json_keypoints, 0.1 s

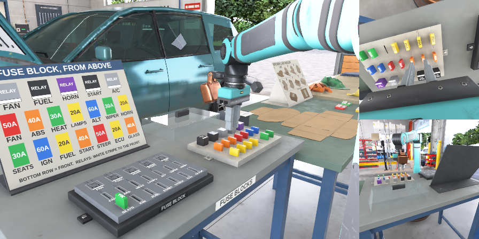R 428 -411 91, 1 0 -100, 18 98 1, 24. Camera 123 389 354, 51 -81 -28, -85 -53 1
{"arm": {"points": [426.6, -411.5, 211.3, 423.6, -432.3, 91.2, 431.7, -389.5, 91.4]}}

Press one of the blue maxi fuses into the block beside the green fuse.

{"arm": {"points": [419.1, -487.0, 209.9, 415.7, -508.8, 89.9, 423.7, -466.0, 89.8]}}
